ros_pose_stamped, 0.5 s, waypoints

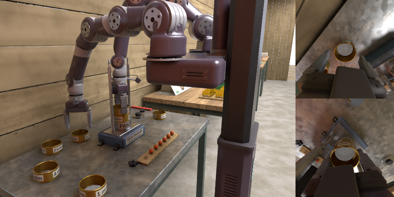R 379 1 914, -1 0 -100, 82 -58 0, 80. L 551 111 835, 0 0 -100, -82 -57 0, 94. Base. Camera -226 785 1210, 49 -84 -24, -87 -50 -2
right_pose: {position: {x: 0.3787, y: 0.0010, z: 0.9142}, orientation: {x: -0.889, y: -0.459, z: 0.003, w: 0.000}}
right_gripper: {position: 0.0804}
left_pose: {position: {x: 0.5515, y: 0.1108, z: 0.8351}, orientation: {x: -0.886, y: 0.464, z: 0.003, w: 0.001}}
left_gripper: {position: 0.0940}
base: {forward: 0.0000, left: 0.0000, turn_left: 0.000}

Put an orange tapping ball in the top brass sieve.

right_pose: {position: {x: 0.3778, y: 0.0007, z: 0.9195}, orientation: {x: -0.889, y: -0.459, z: 0.004, w: 0.000}}
right_gripper: {position: 0.0940}
left_pose: {position: {x: 0.5515, y: 0.1106, z: 0.8313}, orientation: {x: -0.885, y: 0.466, z: 0.003, w: 0.000}}
base: {forward: -0.0002, left: 0.0000, turn_left: 0.000}
